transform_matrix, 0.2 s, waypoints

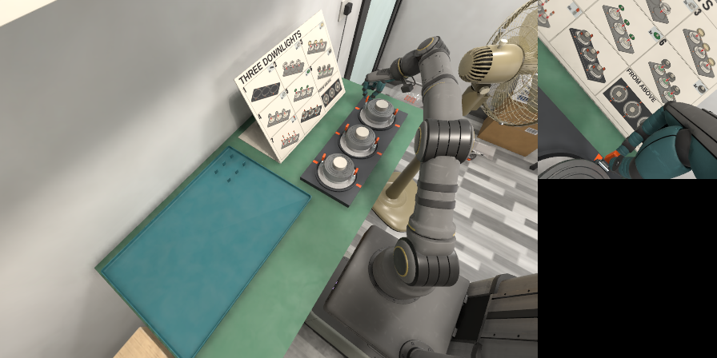R 393 -436 85, 4 1 -100, 100 4 4, 0, tips 13 33 104, 13 47 105, 5 38 53. Base. Camera 238 287 688, 34 -38 -86, -80 -60 -5
matrix: -0.044 0.998 0.035 0.393 0.999 0.044 0.008 -0.436 0.007 0.035 -0.999 0.085; gripper: 0.000; thumb: 0.013 0.033 0.104; index: 0.013 0.047 0.105; middle: 0.005 0.038 0.053
base: 0.000 0.000 0.000

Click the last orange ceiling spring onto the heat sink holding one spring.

matrix: -0.044 0.998 0.035 0.393 0.999 0.044 0.008 -0.436 0.006 0.035 -0.999 0.079; thumb: 0.015 0.044 0.100; index: 0.015 0.036 0.101; middle: 0.005 0.037 0.054
